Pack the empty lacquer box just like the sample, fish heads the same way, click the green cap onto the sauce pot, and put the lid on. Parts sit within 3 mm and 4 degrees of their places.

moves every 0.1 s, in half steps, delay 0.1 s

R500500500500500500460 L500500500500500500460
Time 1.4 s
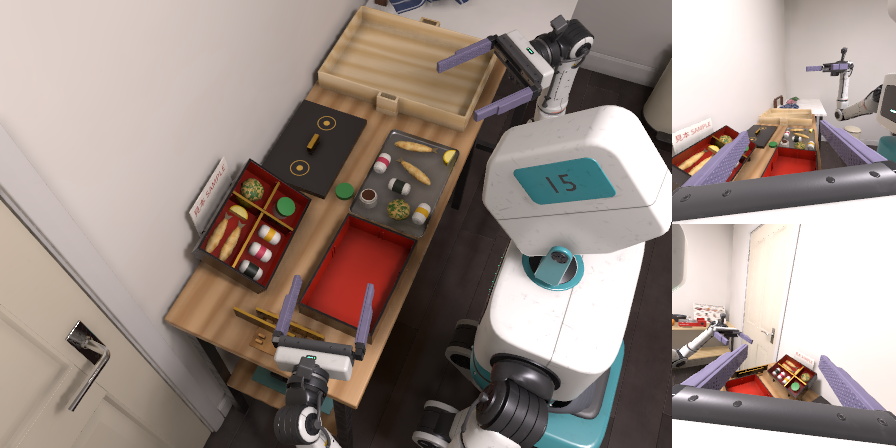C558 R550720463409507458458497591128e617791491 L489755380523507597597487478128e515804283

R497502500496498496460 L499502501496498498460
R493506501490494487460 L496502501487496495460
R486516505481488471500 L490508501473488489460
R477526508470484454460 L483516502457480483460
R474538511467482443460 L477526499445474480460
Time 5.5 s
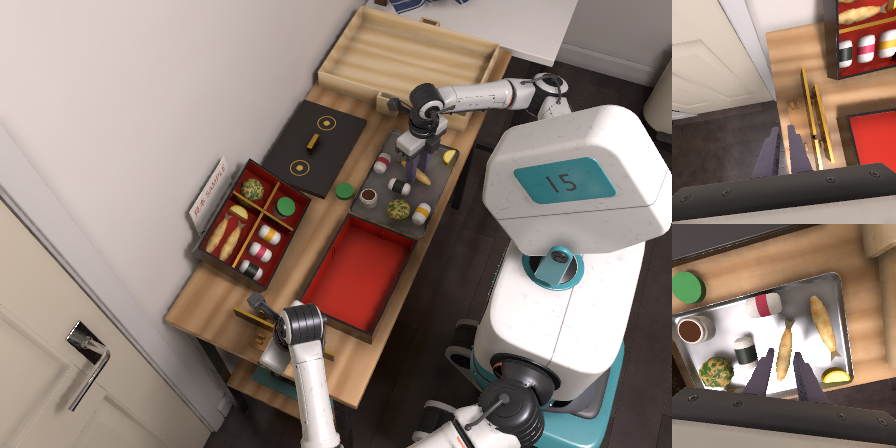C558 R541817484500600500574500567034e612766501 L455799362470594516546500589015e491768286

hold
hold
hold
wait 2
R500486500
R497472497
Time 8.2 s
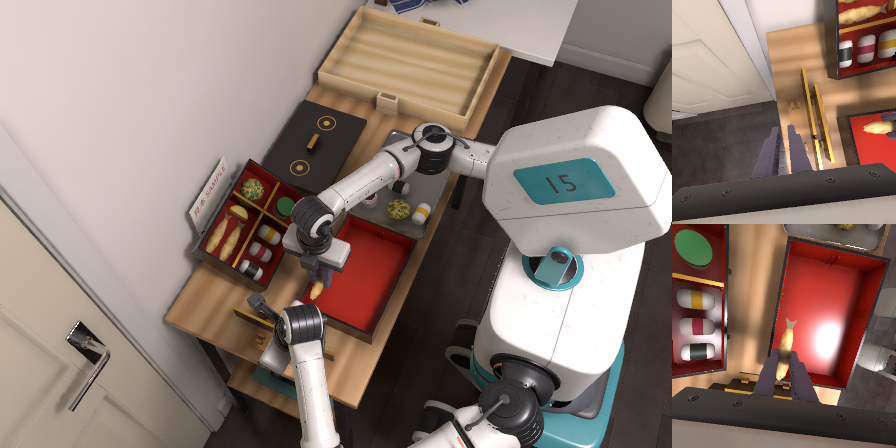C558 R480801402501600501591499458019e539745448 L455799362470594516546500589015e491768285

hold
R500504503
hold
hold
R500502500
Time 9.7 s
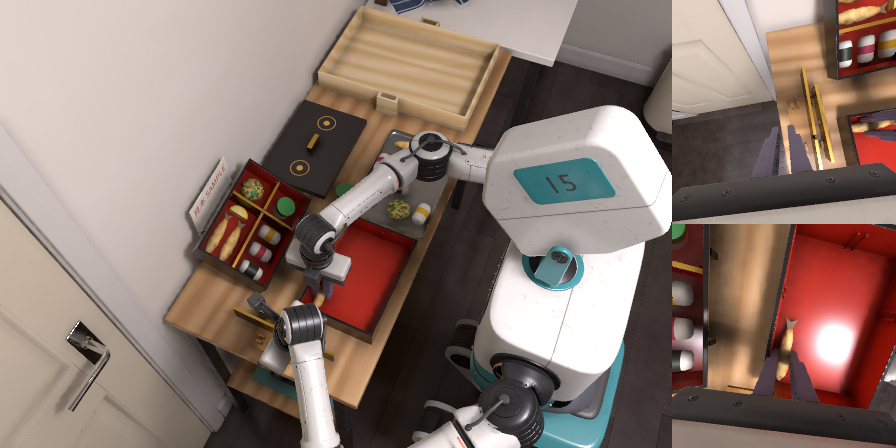C558 R481817403500600501592500461019e539752449 L455799362470594516546500589015e491768285

hold
hold
hold
hold
hold
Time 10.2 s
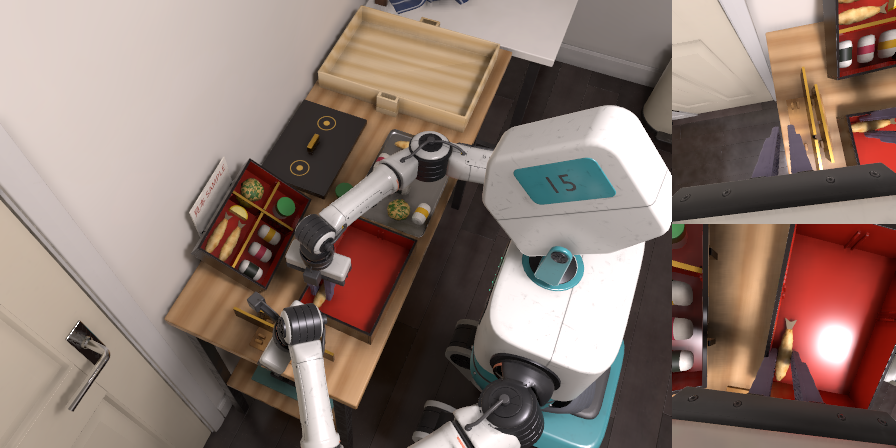C558 R481817403500600501592500461025e539753449 L455799362470594516546500589015e491768285

R500480500
R500458500
R500438500
R501430501500498500505
R511450512500488500500
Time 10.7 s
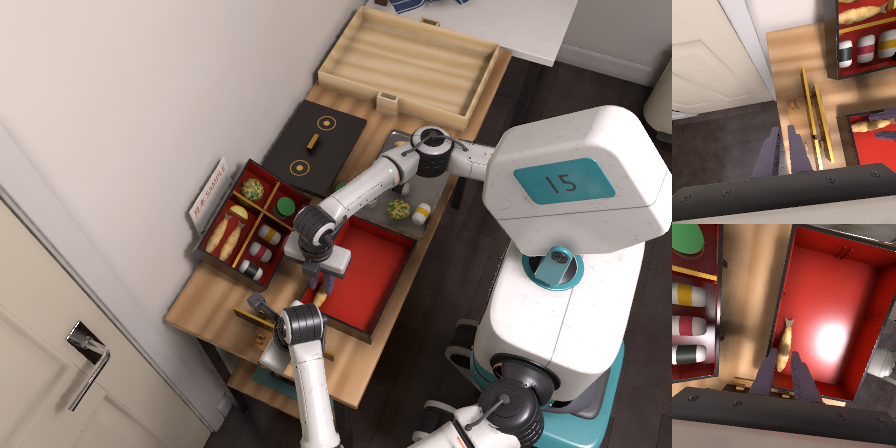C558 R481806403500600501592500461025e539748449 L455799362470594516546500589015e491768285

R523480527501476499500
R545494553501454499500
R565498576503434500500
R576500588503422500500
R580500590504418499500
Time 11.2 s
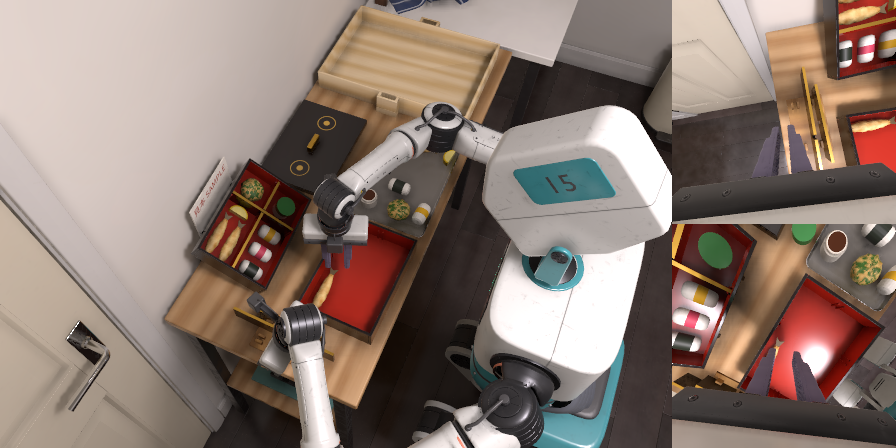C558 R492801416499600502600501501030e545745462 L455799362470594516546500589015e491768285

R580500592504418499500
R580502592503418500500
R580504592503418500500
R579506591504418502500
R579506591504418502500
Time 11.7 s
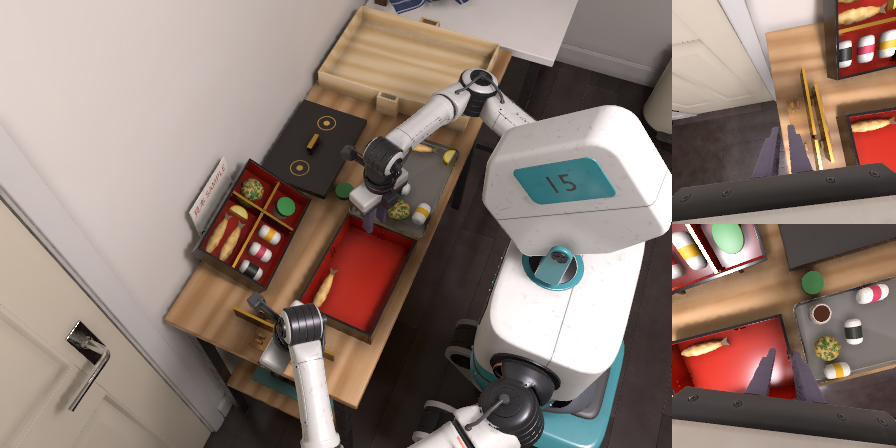C558 R513802441495600504570501571030e567748488 L455799362470594516546500589015e491768285

R579506591503418500500
R580508590501418501500
R580510590501416501500
R579510588501416504500
R579510588500418503500
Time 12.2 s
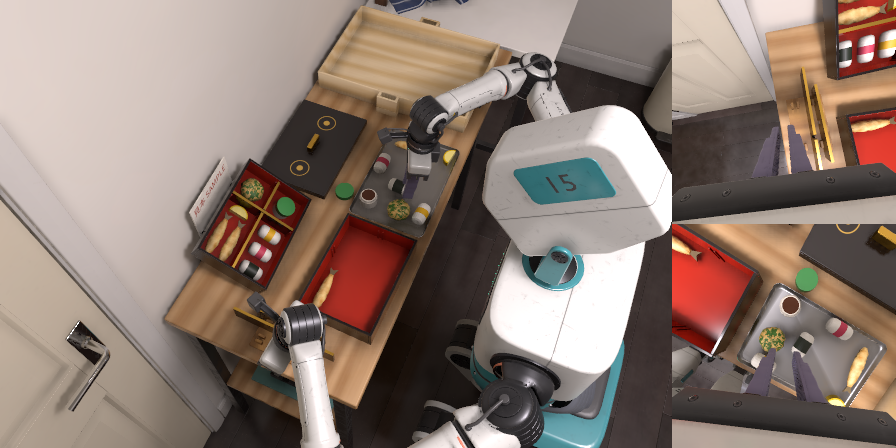C558 R535804466490600500500500600030e602751502 L455799362470594516546500589015e491768285

R579512588500418503500
R579514588500418503500
R580514587500418503500
R573514579499424501500
R555514558500444500500
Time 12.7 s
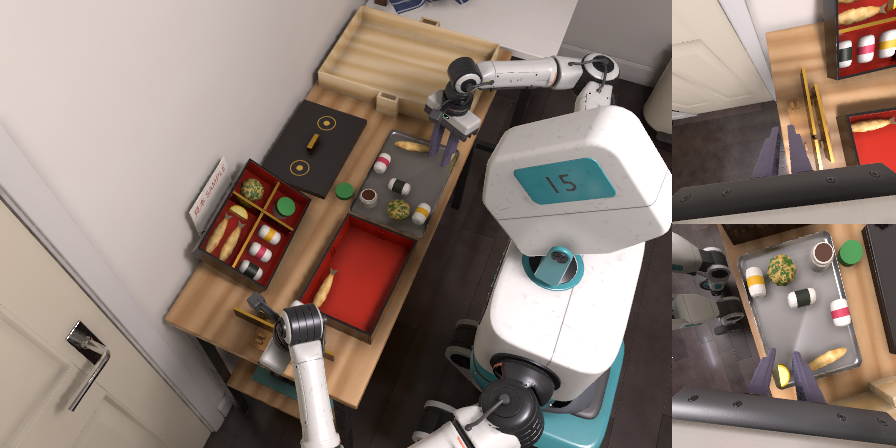C558 R556807490490599490431500572030e635751499 L455799362470594516546500589015e491768285

R535512536500464500500
R515506516501482499500
R504502504
hold
hold
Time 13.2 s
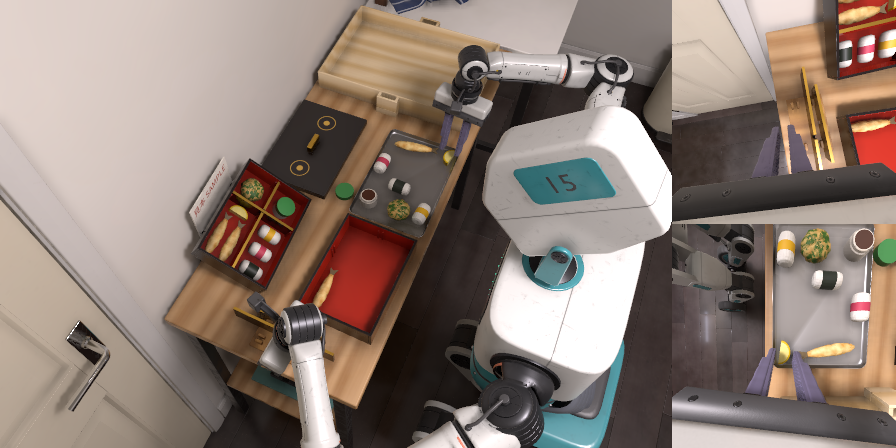C558 R563809497493599488416500555030e642750497 L455799362470594516546500589015e491768285

R497510500
R497520500
R497526500
R499524501
R500518500
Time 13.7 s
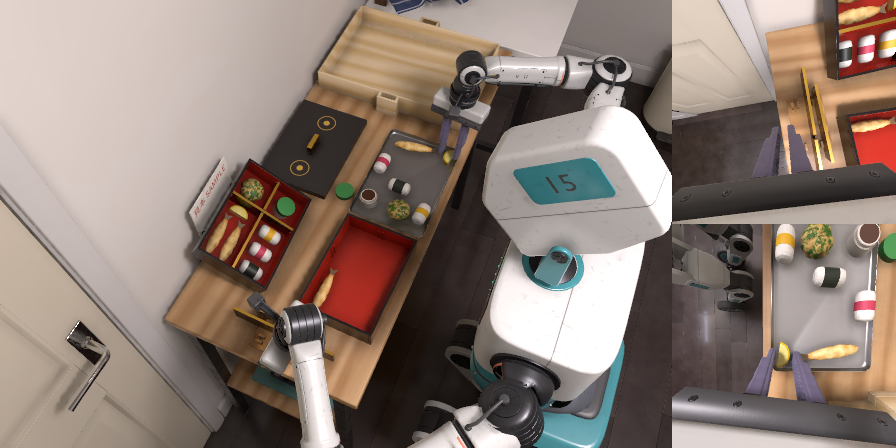C558 R562814497493599489416500555030e642751497 L455799362470594516546500589015e491768285

R500510500
R500504500
R500502500
R500500500499500501488
R500500500
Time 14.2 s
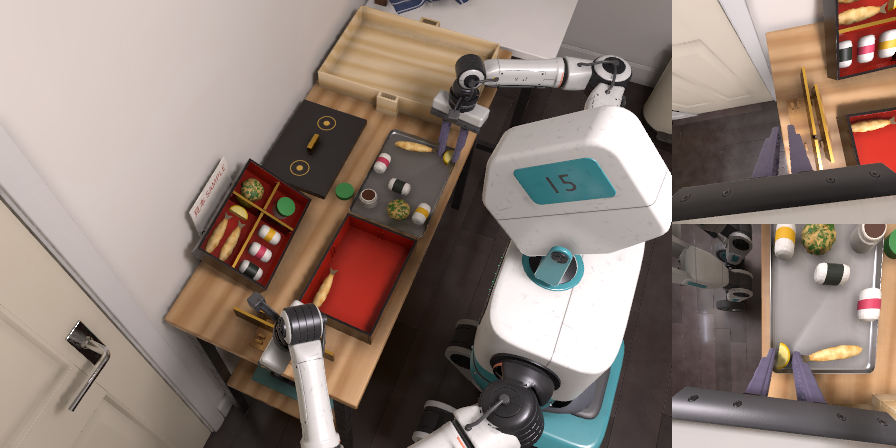C558 R562816497493599489416500555030e642751497 L455799362470594516546500589015e491768285

hold
hold
hold
hold
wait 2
R500486500
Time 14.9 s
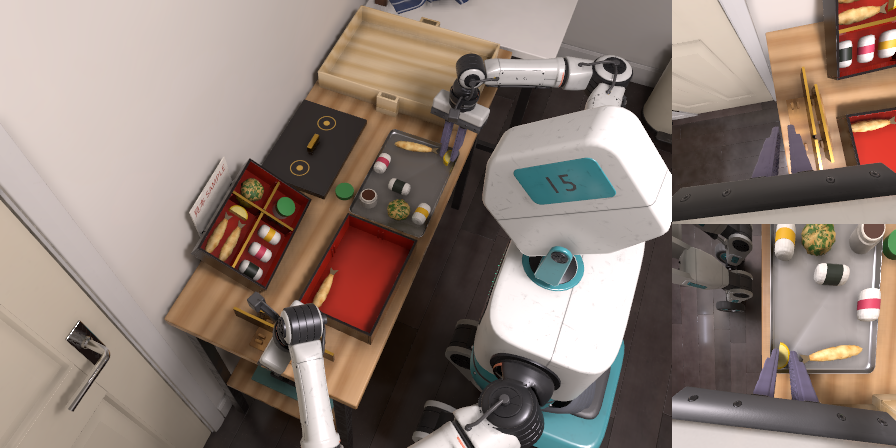C558 R562816497492599488416500555019e642751497 L455799362470594516546500589015e491768285

R499474499
R489472488501506499500
R474474473500514500500
R450476445500528500500
R430478423500540500500e433504523
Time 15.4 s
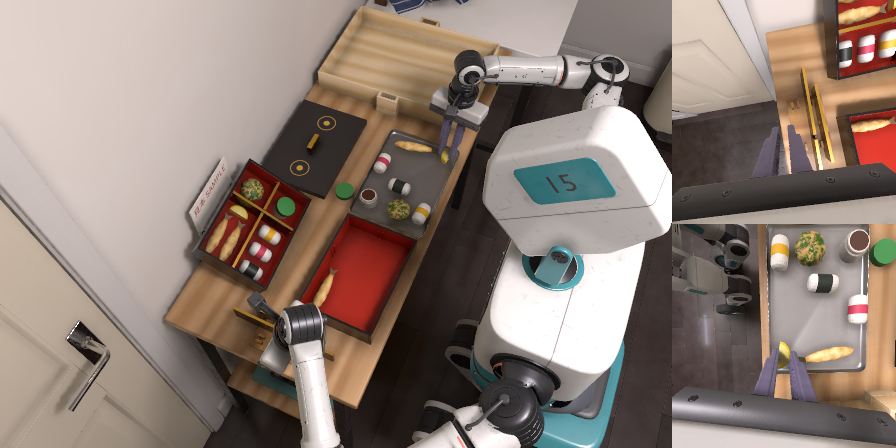C558 R559810494492599489419500559019e640751498 L455799362470594516546500589015e491768285

R419480412500546500500e412502523
R417482408500548500500e396500519
R416484406500550500500
R416484406499550501500
R416486406499550501500
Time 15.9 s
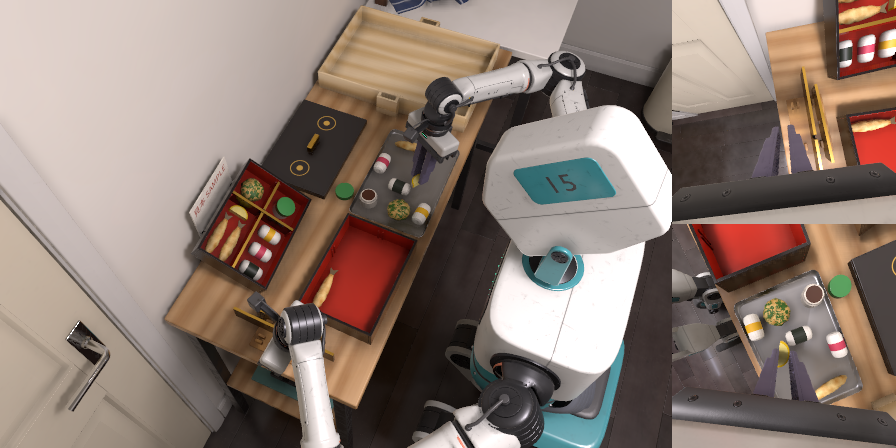C558 R538805470489599494450499587019e614752503 L455799362470594516546500589015e491768285

R416488409499550501500
R414488408499550501500e372486465 Le500500500
R416490406499550501500e372480450
R417490408500550500500
R419492409500550500500
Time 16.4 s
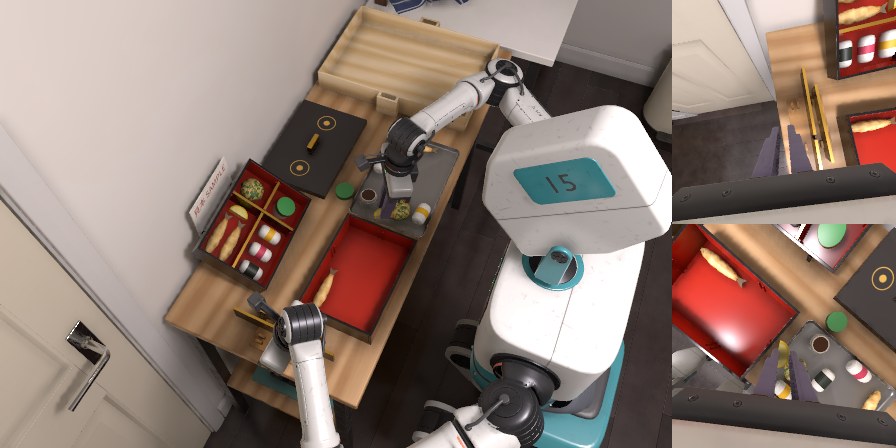C558 R515801445487599500495499600019e579749495 L455799362470594516546500589015e491768285

R419494409499548501500
R424496415499544501500
R445498436500534503500
R467500462500520503500
R485506484499510501500
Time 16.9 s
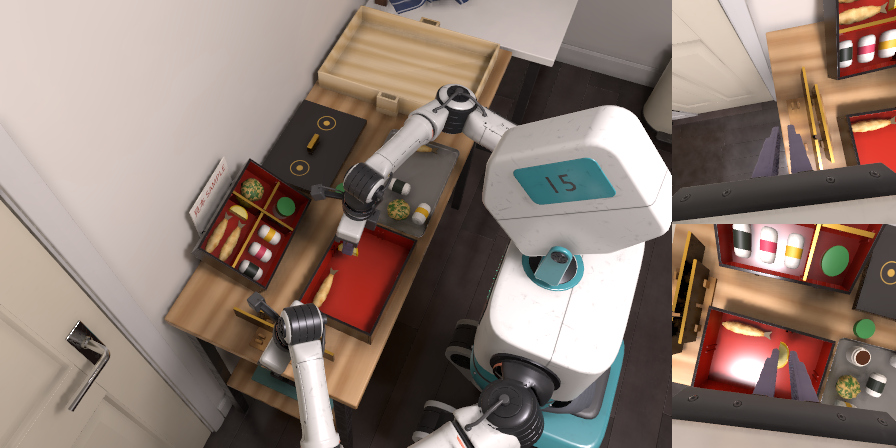C558 R496800422489599506536499593019e553745474 L455799362470594516546500589015e491768285

R494514497
hold
hold
R500500500
hold
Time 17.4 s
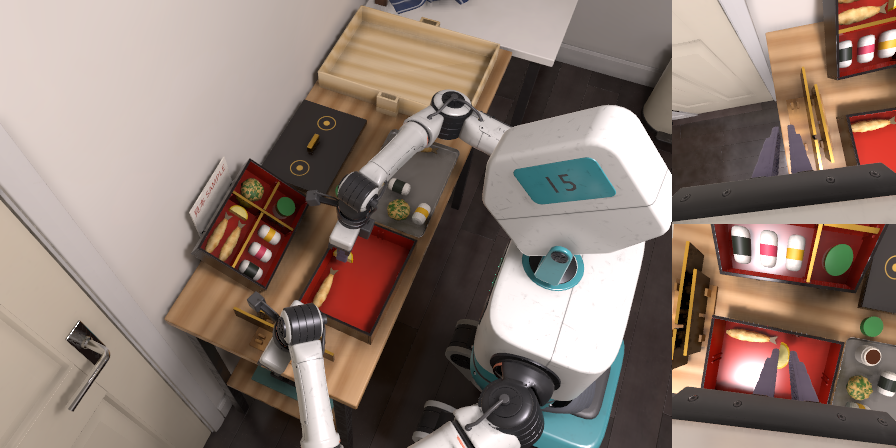C558 R494802420488599506540500592019e551746472 L455799362470594516546500589015e491768285

R500502500
R500508500500498500500
R500518500500496500500
R500534500
R500546500
R500548500
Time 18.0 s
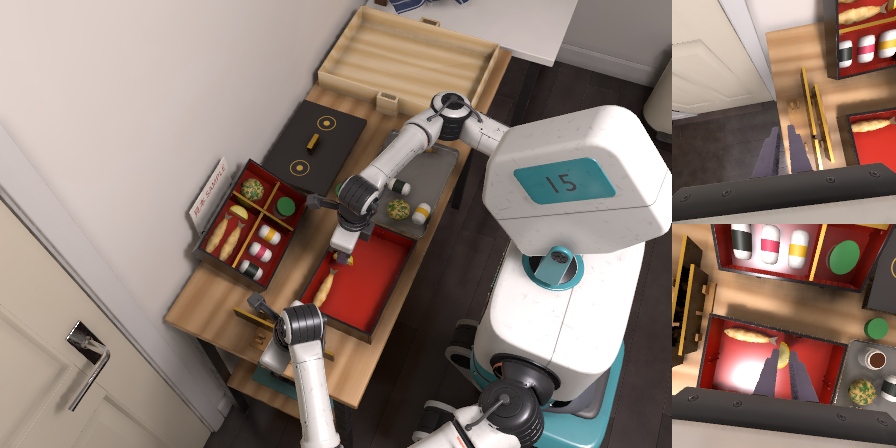C558 R493806420488599505538500593019e551749472 L455799362470594516546500589015e491768285

R500542500
R500528500
R500516500501500501507
hold
R500502500
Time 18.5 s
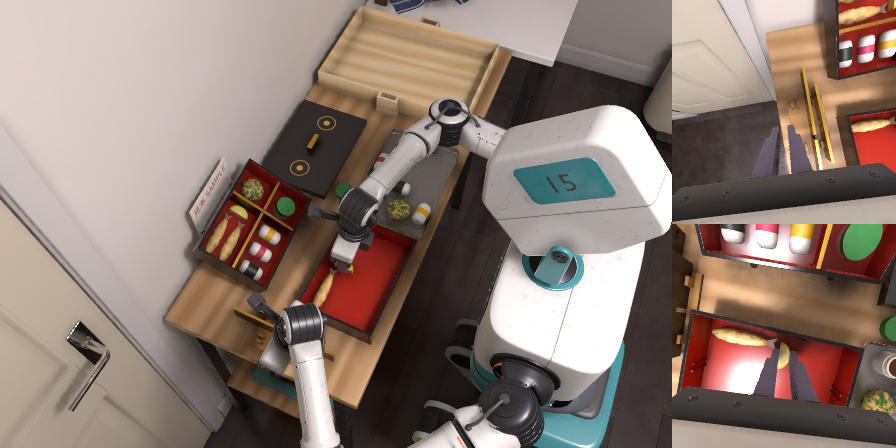C558 R493815420488599506538499592019e551753472 L455799362470594516546500589015e491768285

R500500500
hold
hold
R500482500
R500464500
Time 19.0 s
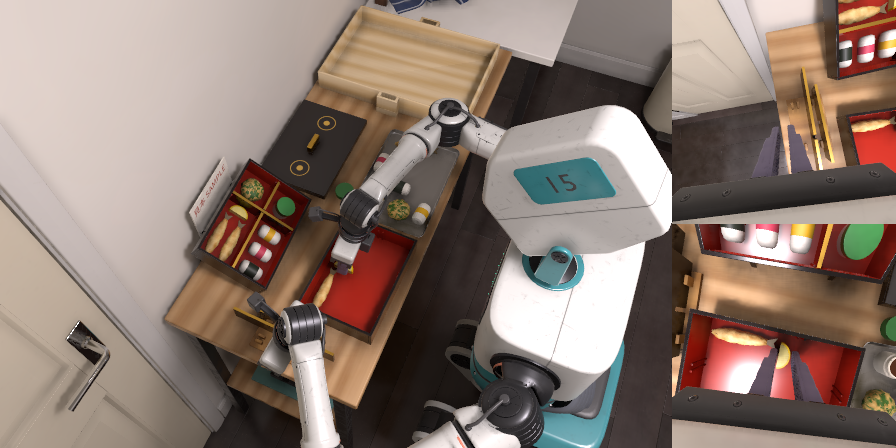C558 R494815420488599506538499593026e551753472 L455799362470594516546500589015e491768285

R500446500
R501440501499500499508
R508454514499500501500
R519478537501498501500
R537492570501496504500
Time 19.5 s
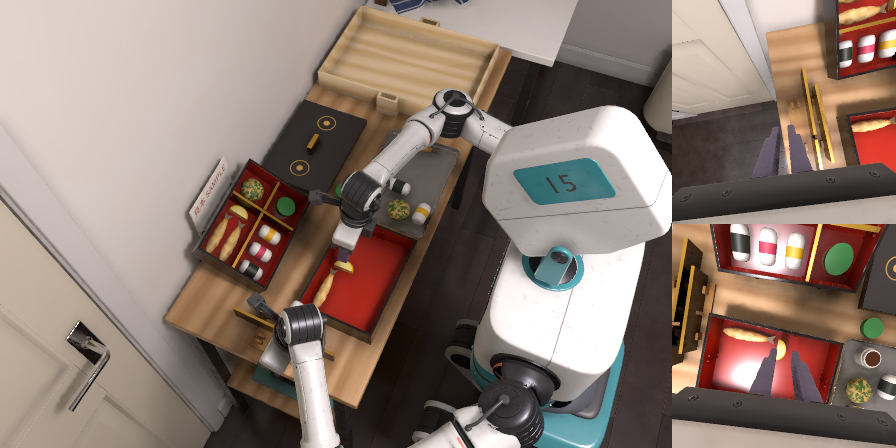C558 R495802422487599506538500593026e552747473 L455799362470594516546500589015e491768285

R553496599503496506500
R564500616504496507500
R567502619503496509500
R565502620501496507500
R565504623503496506500
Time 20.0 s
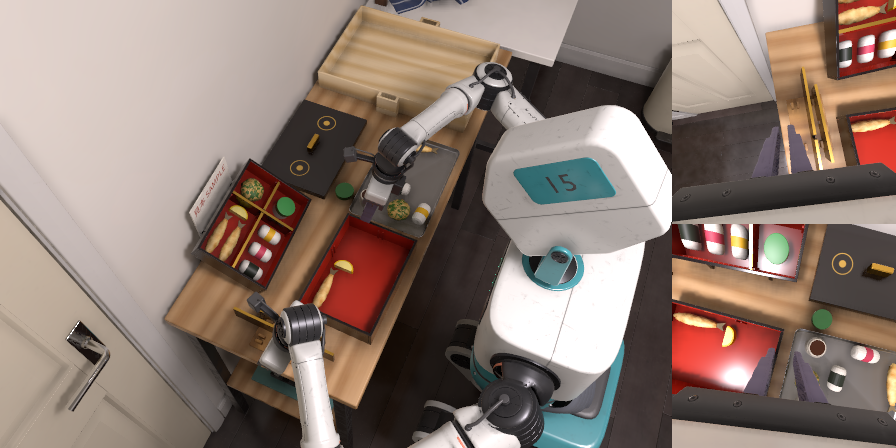C558 R510802451479598507534501594034e576749493 L455799362470594516546500589015e491768285

R567506622503496506500
R565508620504496507500e638504526
R565510620504496507500e634500510
R565510620504496507500e627500497
R565514617503496506500
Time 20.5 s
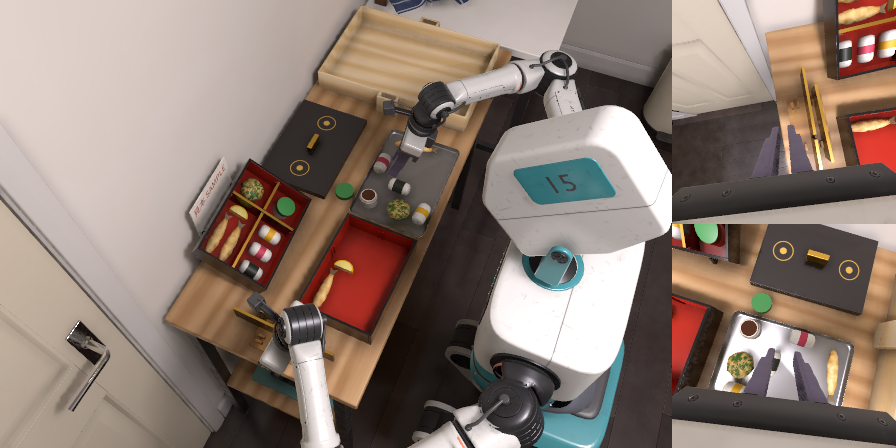C558 R527804484472596508530501595034e613751503 L455799362470594516546500589015e491768285

R561514610503496506500
R545514582503496506500
R526512550
R511508523
hold
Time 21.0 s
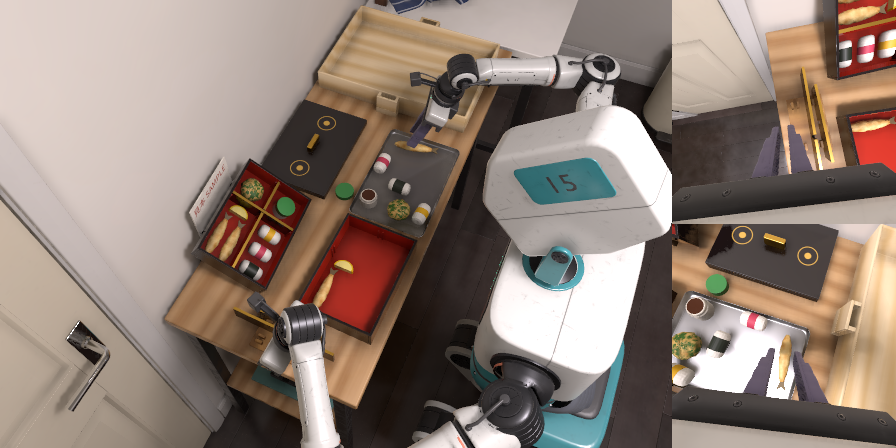C558 R539807506467594508527501596034e636751499 L455799362470594516546500589015e491768285

R500500500
hold
R500502500501500501500
R500516497501498501500
R499530496
R500536497
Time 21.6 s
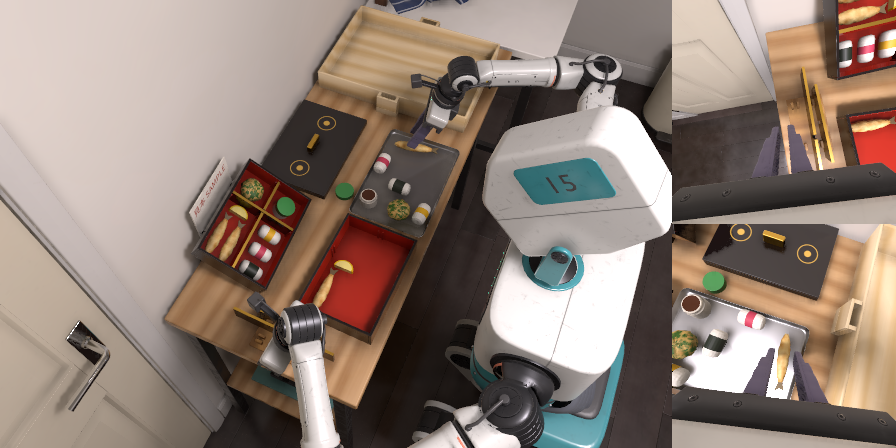C558 R539810506467594509526500597034e637751499 L455799362470594516546500589015e491768285

R499534499501500501500
R500526500
R500516500
hold
hold
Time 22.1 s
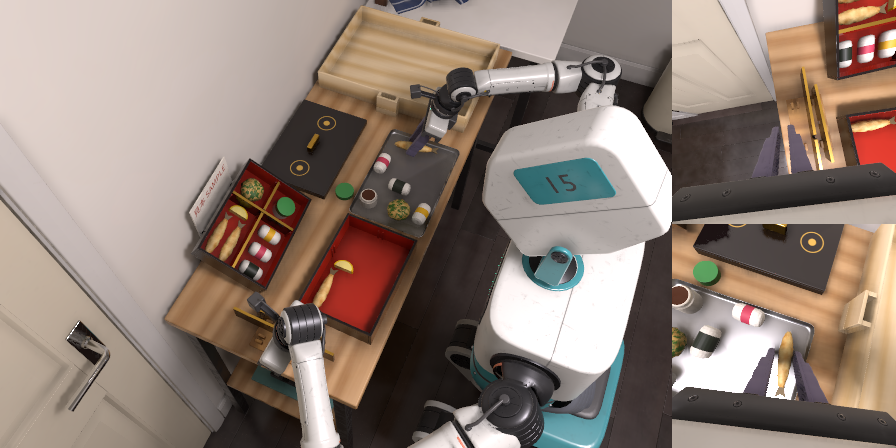C558 R539817506466594509526500597034e637752499 L455799362470594516546500589015e491768285

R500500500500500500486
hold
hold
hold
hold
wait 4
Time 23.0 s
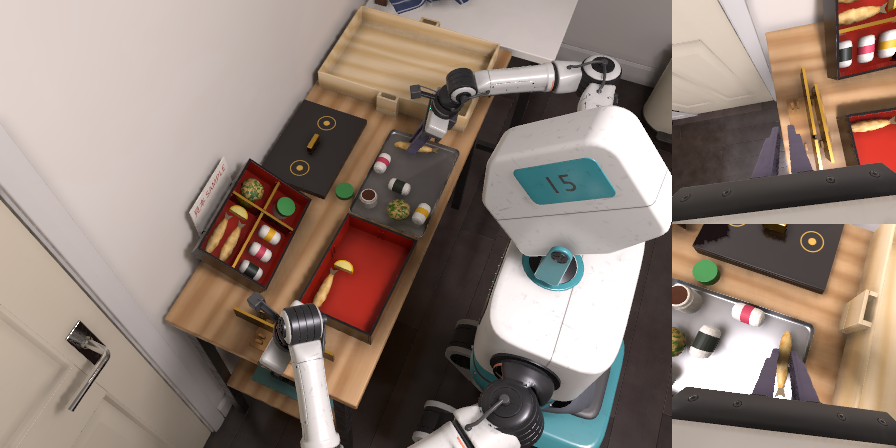C558 R539817506466594509526500597020e637752499 L455799362470594516546500589015e491768285

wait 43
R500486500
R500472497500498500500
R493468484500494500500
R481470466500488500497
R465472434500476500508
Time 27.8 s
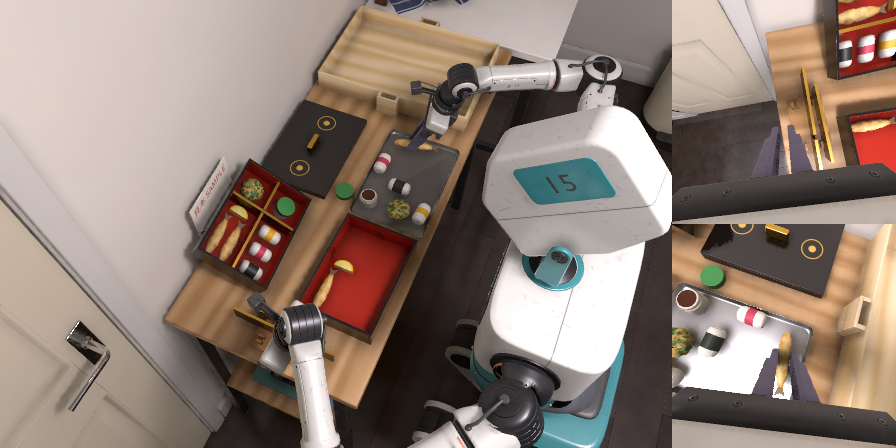C558 R539812504466594509524500597021e637752499 L455799362470594516546500589015e491768285

R451474406499466499500
R445476390499462499490e427498517
R442478384500460500500e419496514
R443480383500458500500e412500509
R445482384500458500508e404498503
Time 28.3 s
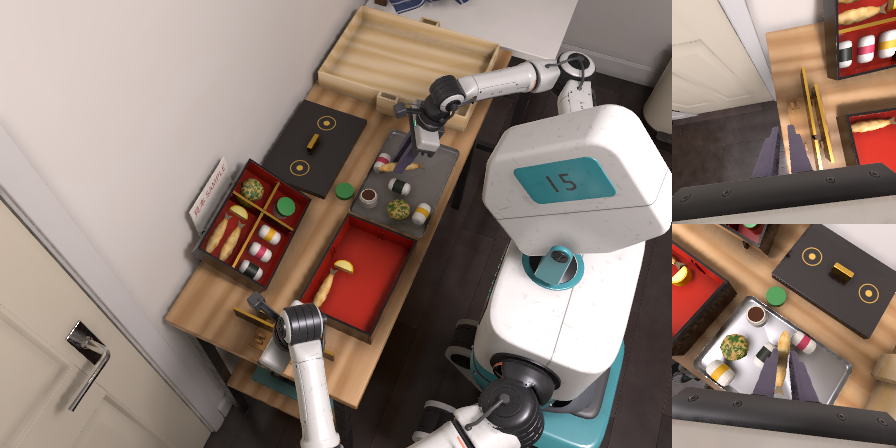C558 R526805479466594499494499600012e621752502 L455798362470594516546500589015e491767285

R443484386500460500500
R443486386497460500500
R443488386497460500500
R443490386500458500500
R445492384500458500500e393496464
